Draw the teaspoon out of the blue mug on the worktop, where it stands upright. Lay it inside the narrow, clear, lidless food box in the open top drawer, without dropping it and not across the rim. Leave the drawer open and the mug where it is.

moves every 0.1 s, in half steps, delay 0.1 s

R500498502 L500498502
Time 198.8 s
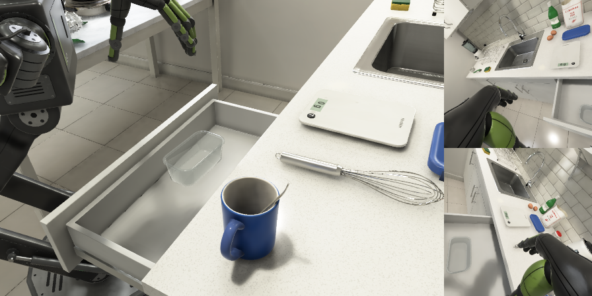C536 R471554388501600500596499526096t515488623i521606624m504606625r487607622l472604602e396542340 L464530471500600499404499473096t515512623i521394624m504394625r487393622l472396602e417503536

Rm500498500
Ri498500500m500481499r500489501l500498501
Ri496500500m500456485r500458494l502476507
Ri495500500m502445462r502436467l506446496
Rm502458456r503449447l507439468
Ri498500500m502482468r502476456l504462454
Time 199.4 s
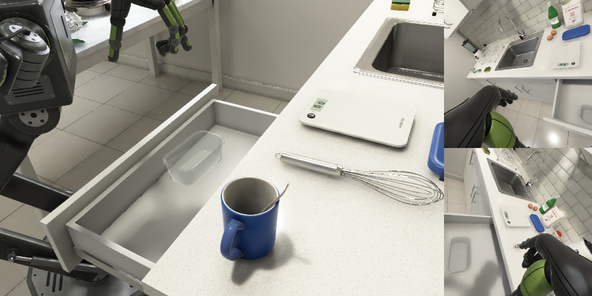C536 R471554388501600500597499526076t515488623i517605624m505553600r488550603l476563606e396542340 L464530471500600500404499473096t515512623i521394624m504394625r487393622l472396602e417503536

Rl502488463
Rm500499494l500500483
Rt500501500i500499500m500500496r500501495l501500494
R509502495494502503500t500511501i500489501
R524508483489504505500t500514501i500488501
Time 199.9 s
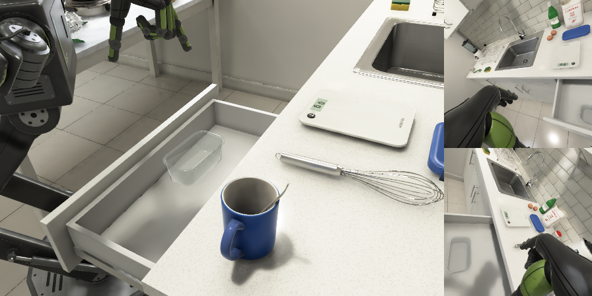C536 R471554388501600500597500526070t515489623i516604624m506544575r490540568l479539560e396542340 L464530471500600500404499473096t515512623i521394624m504394625r487393622l472396602e417503536

R543514471481506508500t500515501i500485501
R558520459475508511500t500513500i500486500
R567526450471508511500t500513500i500487500
R572528446467510514500t500503500i500499500
R574528441465510514500t501518499i501485499m500500498r500500498l500501499 L498500502
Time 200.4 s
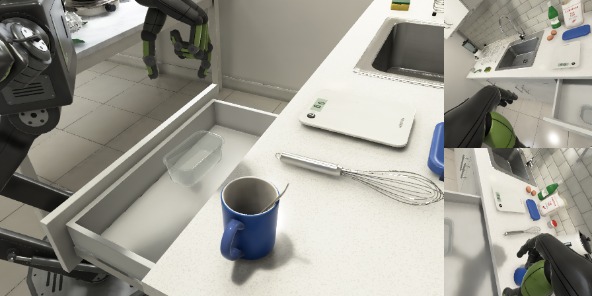C536 R484559376490597479597514518037t515511624i516581625m506544575r490540566l479539559e404535342 L464530471500600500404500473096t515512623i521394624m504394625r487393622l472396602e417503536

R576530441465510514500t500503500i500496500m500499500r500499500l500501500
R576530441465510512500t499503500i499496500r500499500e562448545
R578530439465510512500t499497500m500500501r500500501l500500501e570454550
R576530439465510512500e579466553
R576532439467512512500
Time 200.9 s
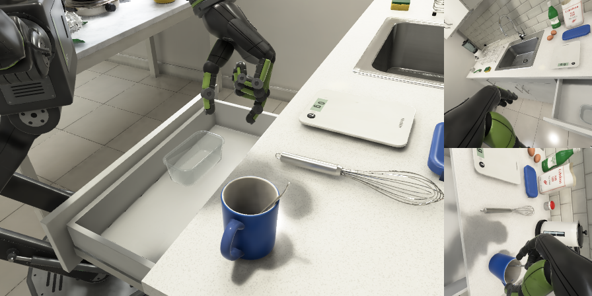C536 R504567358473584452595531501029t515516624i515577625m506543575r490540566l479540559e421521354 L464531471500600500404500473096t515512623i521394624m504394625r487393622l472396602e417503536

R572530442467510512500
R566528446469508512500 L498498502
R553520456475506509500
R539514467483506506500
R522506481488504501500
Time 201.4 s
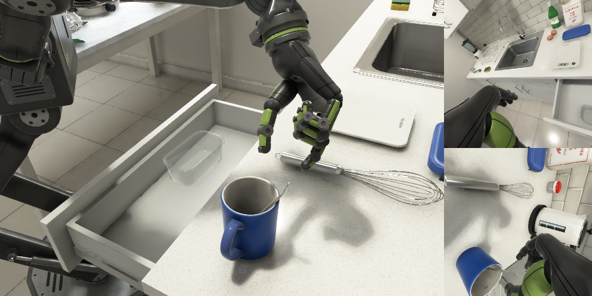C536 R521575344460565435590540484029t515516624i515577625m506544575r490540566l478540560e443519368 L464531471499600500404499473096t515512623i521394624m504394625r487393622l472396602e417503536

hold
hold
R496494500
Rt500502500i500499500
R493502495500498500500t500513500i500488500
